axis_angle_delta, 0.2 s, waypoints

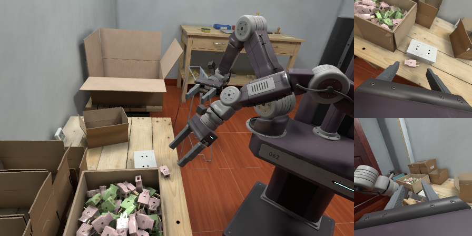R 192 -433 218, 99 13 -7, 13 -99 -3, 52. L 351 -380 73, 53 -37 -76, -53 -85 4, 82. Camera 850 -37 552, -71 -51 -49, -62 78 8

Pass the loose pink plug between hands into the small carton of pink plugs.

right position: 0.0 0.0 0.0
left position: 0.5 -0.4 -0.7
